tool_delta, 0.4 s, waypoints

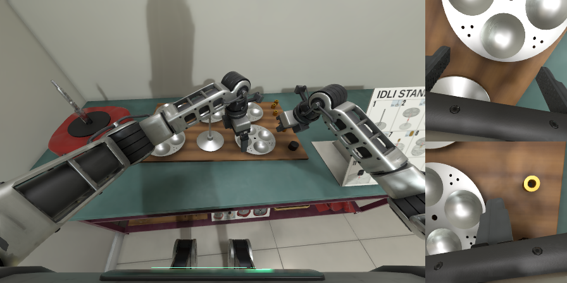R 266 395 399, -11 91 41, 97 0 26, 0. L 93 396 357, 16 99 5, 27 0 -96, 110. Base. Head 0 50. Camera 453, 0 77 64, 100 0 0

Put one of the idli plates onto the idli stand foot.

R495502508500500500500 L501502510 B500500500
